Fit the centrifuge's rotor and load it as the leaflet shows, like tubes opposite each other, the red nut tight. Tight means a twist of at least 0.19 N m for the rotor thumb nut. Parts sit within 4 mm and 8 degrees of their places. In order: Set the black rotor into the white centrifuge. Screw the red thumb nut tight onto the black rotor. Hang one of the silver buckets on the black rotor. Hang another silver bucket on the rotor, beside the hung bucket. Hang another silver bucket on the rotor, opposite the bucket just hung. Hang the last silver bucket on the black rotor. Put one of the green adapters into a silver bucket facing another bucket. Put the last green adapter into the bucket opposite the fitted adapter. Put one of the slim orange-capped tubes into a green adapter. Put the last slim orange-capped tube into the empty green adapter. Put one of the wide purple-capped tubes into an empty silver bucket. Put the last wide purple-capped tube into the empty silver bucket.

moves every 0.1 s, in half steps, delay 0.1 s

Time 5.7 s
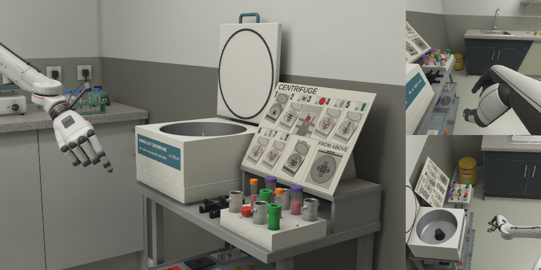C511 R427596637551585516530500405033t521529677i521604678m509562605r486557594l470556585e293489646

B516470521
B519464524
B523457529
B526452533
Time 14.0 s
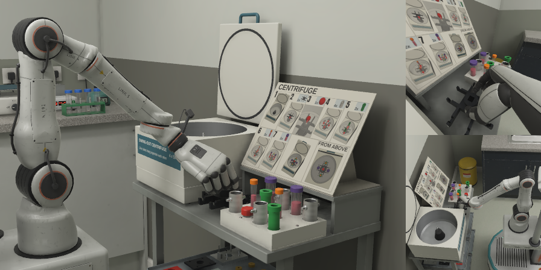C511 R516613636536585538573500431021t520537677i522595678m509564589r486560580l469559572e397503579

R500388500
R500386498
R502384498
R500386500
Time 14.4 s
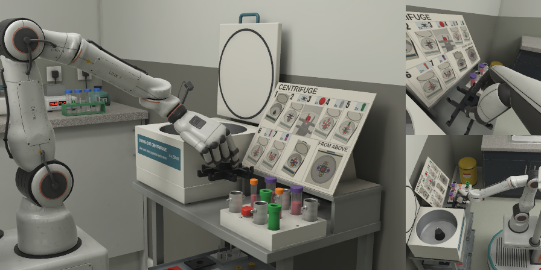C511 R516588636536585538573500431021t521537677i522595678m509564589r486561579l469559572e386504570

R499392506
R497404514
R493432527
R490458543
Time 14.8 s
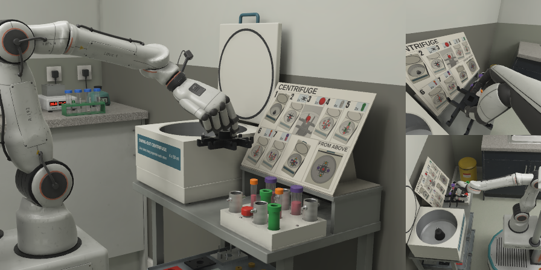C511 R515567638536585538573500431021t521537677i522595678m509564589r486561579l469559572e384505568

R486476563
R480482580
R475488594
R474492602
